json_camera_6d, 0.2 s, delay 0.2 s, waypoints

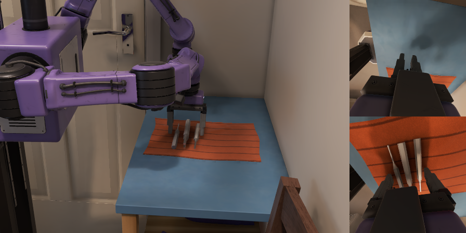R 35 40 1301, -2 91 41, 100 6 -8, 86. L 21 -90 1491, -2 91 41, 99 6 -10, 20. Base. Camera 1377, 2 -91 -41
{"right": {"position": [0.035, 0.040, 1.301], "rotation": [0.097, -0.407, 0.908, 0.995, 0.057, -0.081], "gripper": 0.086}, "left": {"position": [0.021, -0.090, 1.491], "rotation": [0.114, -0.408, 0.906, 0.993, 0.064, -0.096], "gripper": 0.020}, "base": [0.000, 0.000, 0.000]}

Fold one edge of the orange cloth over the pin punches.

{"right": {"position": [0.035, 0.053, 1.304], "rotation": [0.098, -0.408, 0.908, 0.995, 0.057, -0.082], "gripper": 0.086}, "left": {"position": [0.022, -0.091, 1.490], "rotation": [0.117, -0.409, 0.905, 0.993, 0.062, -0.100], "gripper": 0.020}, "base": [0.000, 0.000, -0.001]}
